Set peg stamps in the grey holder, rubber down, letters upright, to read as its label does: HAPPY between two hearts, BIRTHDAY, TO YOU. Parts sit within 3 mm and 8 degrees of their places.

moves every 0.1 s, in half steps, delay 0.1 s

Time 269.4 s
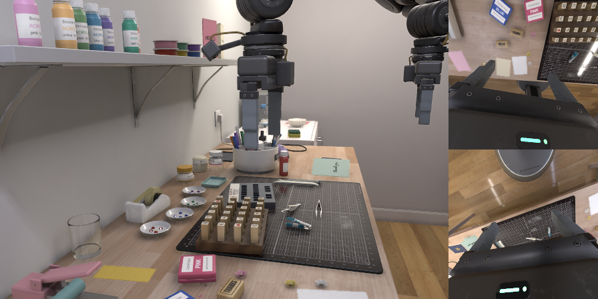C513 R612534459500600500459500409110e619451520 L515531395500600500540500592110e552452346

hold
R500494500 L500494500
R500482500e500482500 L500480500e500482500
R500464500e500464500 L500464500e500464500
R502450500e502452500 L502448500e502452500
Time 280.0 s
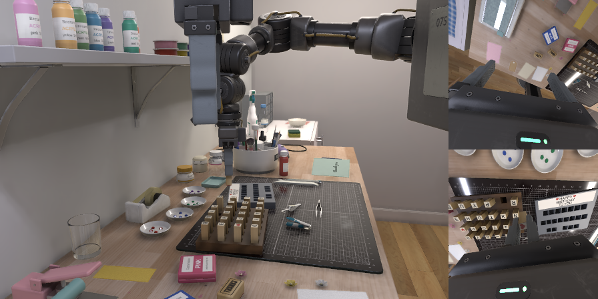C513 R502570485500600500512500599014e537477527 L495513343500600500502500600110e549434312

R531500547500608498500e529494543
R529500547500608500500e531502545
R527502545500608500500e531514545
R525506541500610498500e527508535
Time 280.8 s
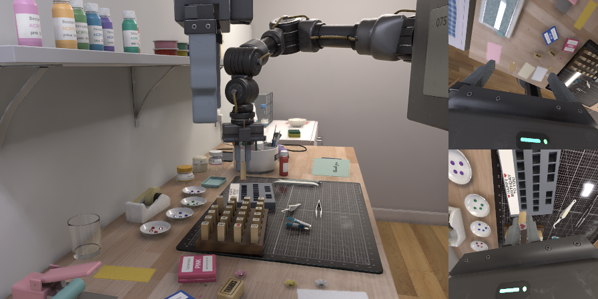C513 R511573501500600500600500503014e548478542 L495513343500600500502500600110e549434312

R502504500500512500500
R500502500
hold
hold
hold
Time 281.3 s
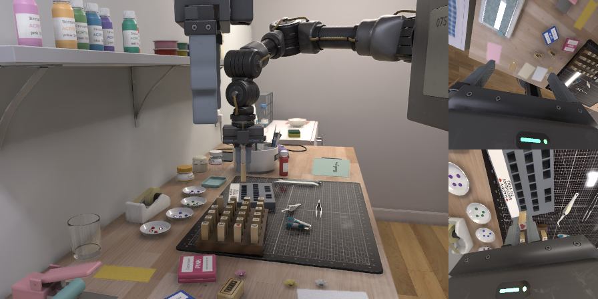C513 R512574501500600500600500493014e548480543 L495513343500600500502500600110e549434312

R500512498
R500528496
R500546496
R500558496
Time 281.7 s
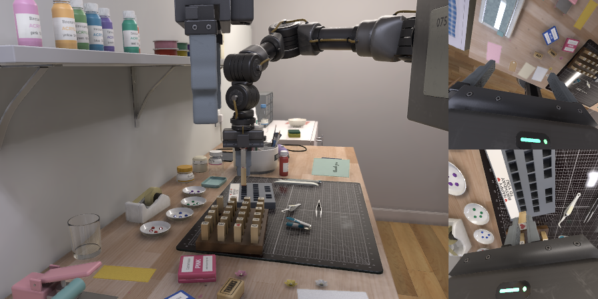C513 R512577500500600500600500493014e547481542 L495513343500600500502500600110e549434312

R500556498
R500546500
R502532500
R502522500
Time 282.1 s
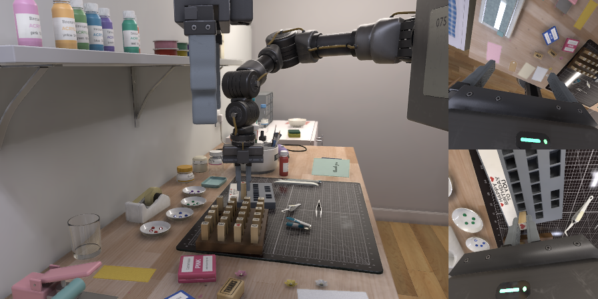C513 R511588500500600500600500494014e546488541 L495513343500600500502500600110e549434312

hold
hold
R500502500
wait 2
R500502500500500500510
hold
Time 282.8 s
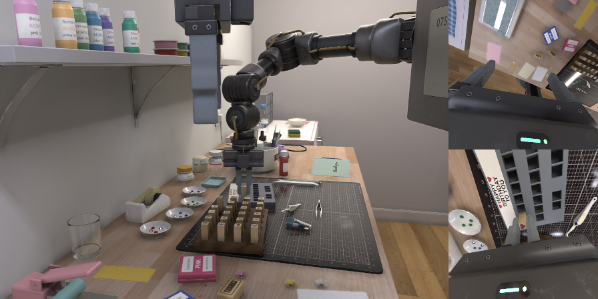C513 R512590500500600500600500494014e546490540 L495513343500600500502500600110e549434312

hold
hold
R500496500
R500490500
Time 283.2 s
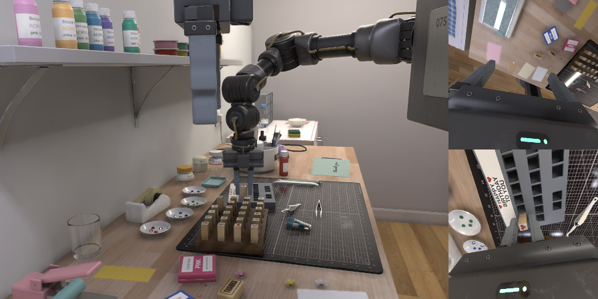C513 R512590500500600500600500494024e546490540 L495513343500600500502500600110e549434312

R500472500
R500450498e502462504 Le500500500
R500440482500490500500
R501448454500472500500
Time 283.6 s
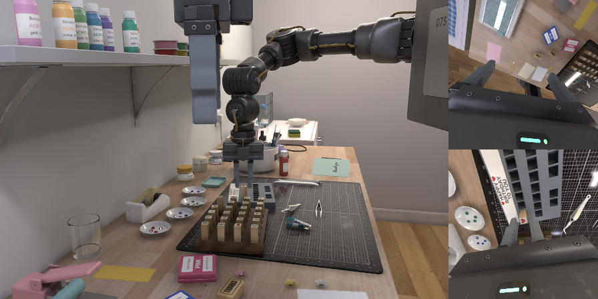C513 R511583500500600500600500494024e546486541 L495513343500600500502500600110e549434312

R498468428500446500500
R498486416502420500500
R498496412502402500500
R500500414500396500500e461486431
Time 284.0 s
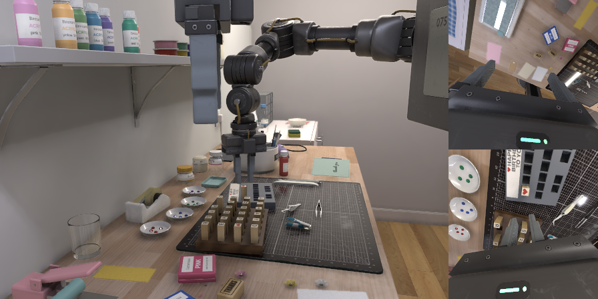C513 R511577485500600500593500537024e541481533 L495513343500600500502500600110e549434312

R500504422498396500500e467486435
R501508432500396500500
R499512450500408500500
R499518468500428500500
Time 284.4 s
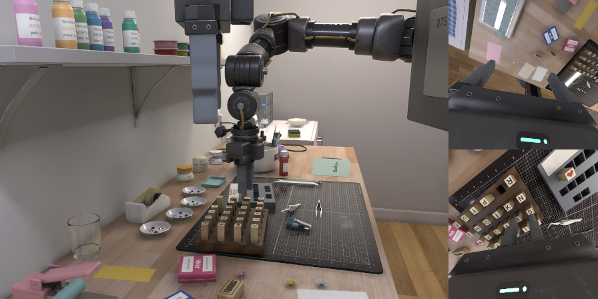C513 R511578470500600501545500590024e533479519 L495513343500600500502500600110e549435312

R500518486498454500500
R500512496
R500504500500496500500
hold
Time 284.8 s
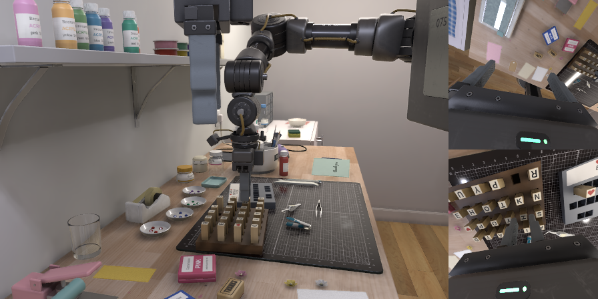C513 R511581467500600500518500598024e531480515 L495513343500600500502500600110e549435312

R500500500500500500500
hold
hold
hold
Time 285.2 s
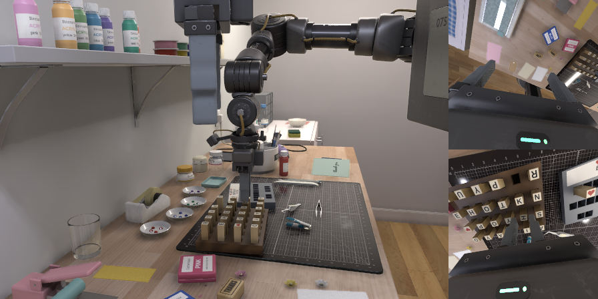C513 R511581467500600500518500598024e531480515 L495513343500600500502500600110e549435312

R502516500
R500532500
R500540502
R498536502
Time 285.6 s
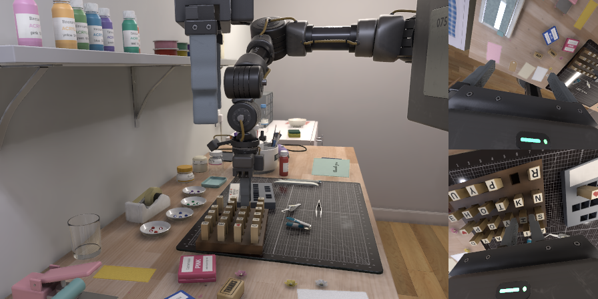C513 R511585467500600500518500598024e531483515 L495513343500600500502500600110e549435312

R500524500
R500510500500500500486
hold
hold
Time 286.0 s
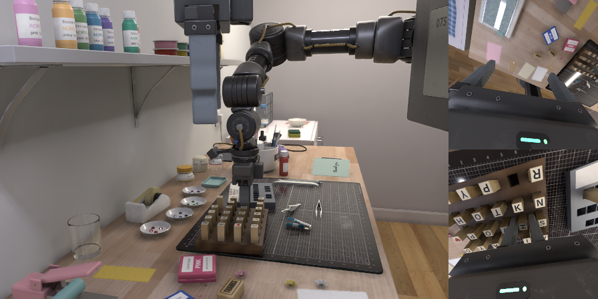C513 R511590467500600500518500598024e531486514 L495513343500600500502500600110e549435312

hold
hold
hold
R500498500500500502496
R500492500500500502505
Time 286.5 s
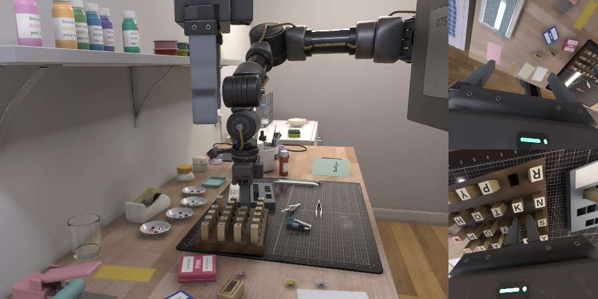C513 R511590467500600500518500598014e531486514 L495513343500600500502500600110e549435312

R500480500500500500500
R502452500e504460506
R502428504500502500500e508440512
R501418528500518500500
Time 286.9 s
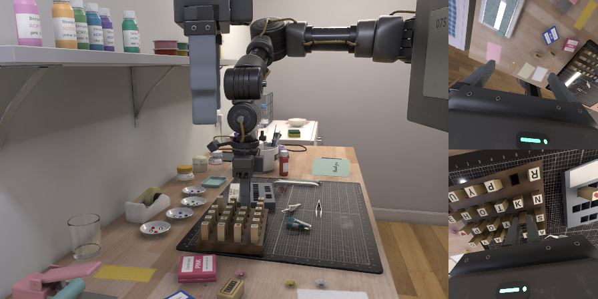C513 R511583467500600500518500598014e531483515 L495514343500600500502500600110e549435313

R501426556500540498500
R504456582500568498500
R502480600500592498500
R502496606500602500500
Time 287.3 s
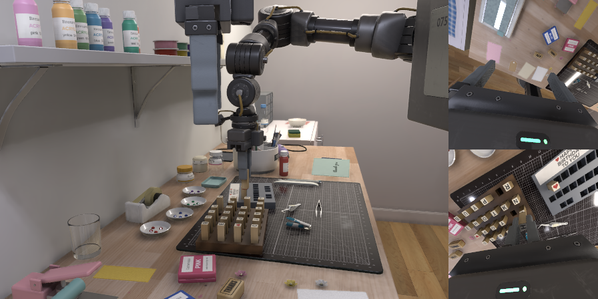C513 R511571480500600500551500586014e537474525 L495513343500600500502500600110e549434312

R502500602500604500500e550510575
R504504590502604500500e543506559
R504506576502602500500
R501512554500582500500
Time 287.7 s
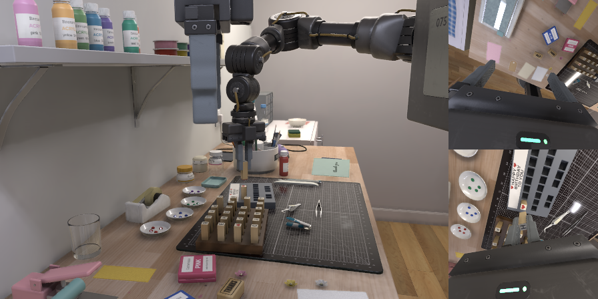C513 R512571500500600500596500529014e547475540 L495513343500600500502500600110e549434312

R499516534500560500500
R500514516500532500500
R500508504
hold
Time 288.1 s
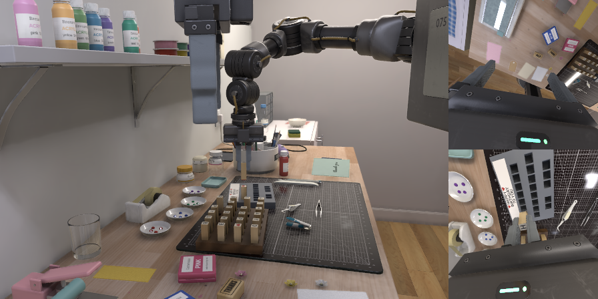C513 R512574506500600500600500493014e550479545 L495513343500600500502500600110e549435312

hold
hold
R500512498
R500526494
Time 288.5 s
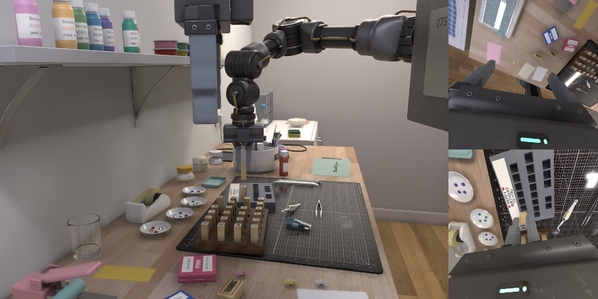C513 R512574506500600500600500493014e550479545 L495513343500600500502500600110e549435312

R502546494
R500556496
R500556500
R500546500500500500500
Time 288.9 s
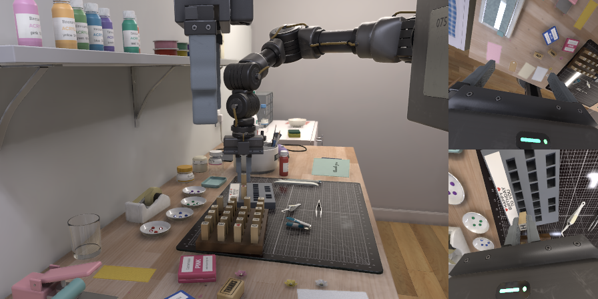C513 R512584505500600500600500493014e549484544 L495513343500600500502500600110e549435312

R502532500
R502520500
R500510500
R500504500
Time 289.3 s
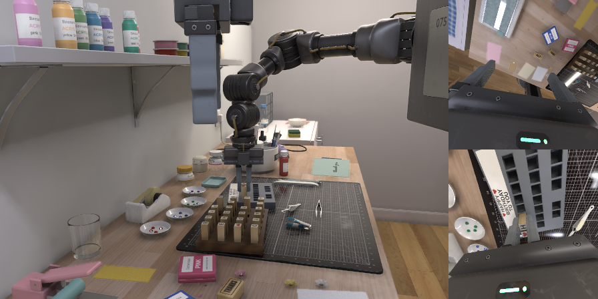C513 R512590505500600500600500493014e548489543 L495513343500600500502500600110e549435312

hold
hold
R500502500500500500510
hold
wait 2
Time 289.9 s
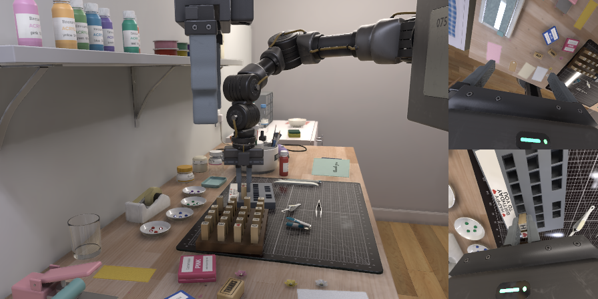C513 R512590505500600500600500493021e548489543 L495513343500600500502500600110e549435312

R500496500
R500494500
R500486500e498482500
R500476500e500476502
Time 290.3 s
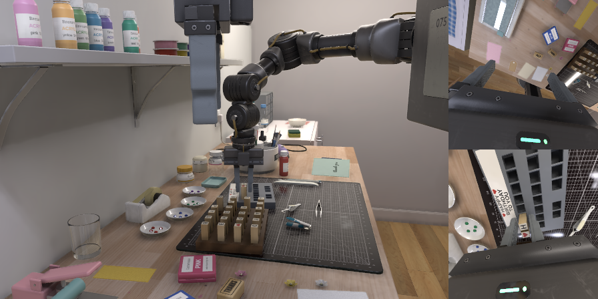C513 R512590505500600500600500493024e548489543 L495513343500600500502500600110e549435312

R500464498e504476506
R502460498
R504460492500490500500
R506464480500470500500
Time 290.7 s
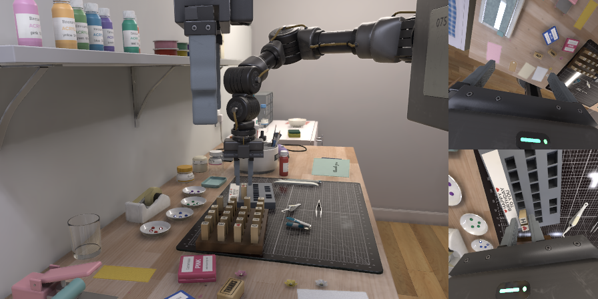C513 R512583505500600500600500493024e549485544 L495513343500600500502500600110e549435312

R509474470500444500500
R511484464500416500500
R513492460500398500500e481480474
R511496460500394500500
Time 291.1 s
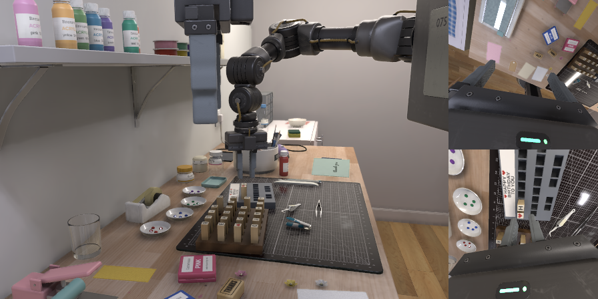C513 R514578499500600500596500530024e547481542 L495513343500600500502500600110e549434312

R513498458500392500500
R513500458500392500500
R513500460500392500500e479486468
R513500460500394500500e479482466
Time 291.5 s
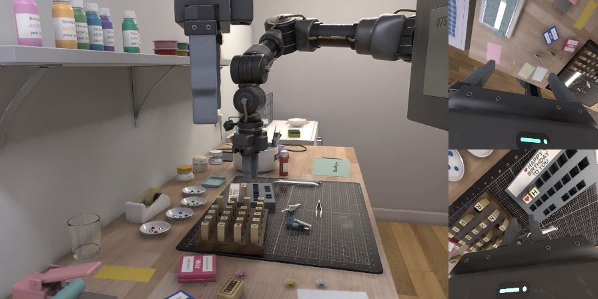C513 R516577491500600500549500587024e543478536 L495513343500600500502500600110e549434312

R513498460500392500500
R513500458500392500500
R513502460500392500500
R513504460500392500500
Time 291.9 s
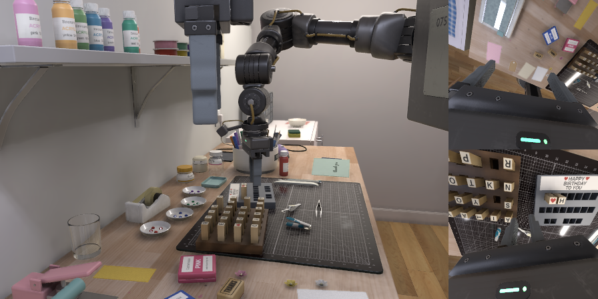C513 R519577483500600500475500597024e539475530 L495513343500600500502500600110e549434312

R511508466498392500500e483492464
R509512470498392500500e488508478
R506514480500404500500e492520492
R504514490500426500500e494520494
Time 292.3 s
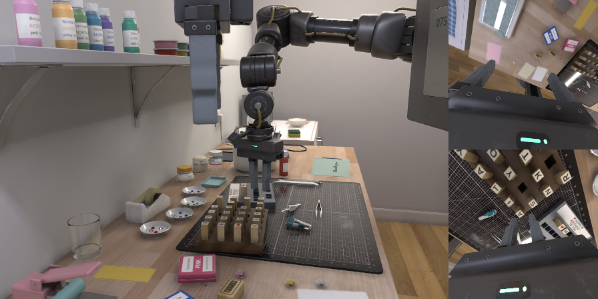C513 R521579475500600500415500553024e536474523 L495513343500600500502500600110e549434312

R500512498500452500500e496508494
R500506500
hold
hold
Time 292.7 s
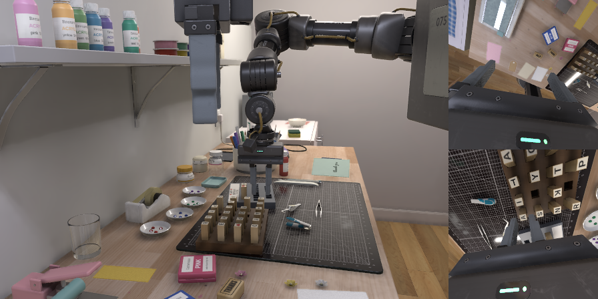C513 R521581474500600500402500518024e535477522 L495513343500600500502500600110e549434312

hold
hold
R500516500
R500532500
R500542500
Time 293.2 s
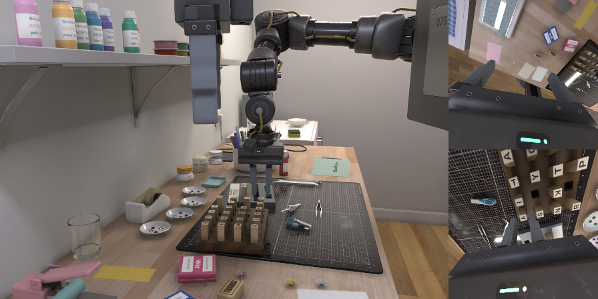C513 R521582474500600500402500518024e535478522 L495513343500600500502500600110e549434312

R500536500
R500524500
R500510500500500500486
hold
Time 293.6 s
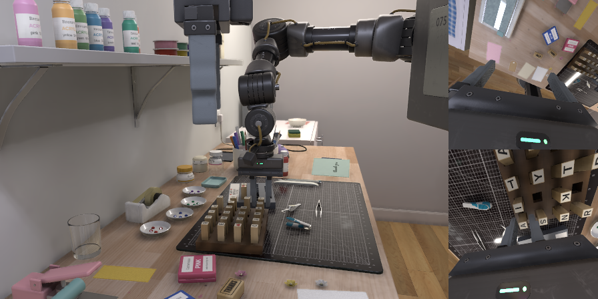C513 R521589474500600500402500519024e534483521 L495513343500600500502500600110e549434312

hold
hold
hold
hold
R500500500500500500496
